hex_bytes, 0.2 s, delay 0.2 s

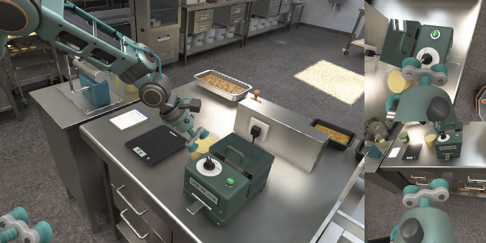R -204 341 221, 35 51 78, 90 6 -43, 40. L 64 440 548, 62 79 -5, -62 44 -65, 40. Camera 685, 2 56 82, 100 -4 0

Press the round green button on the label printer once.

8008008008008008000008CA7BC8B97DF7C78C6000
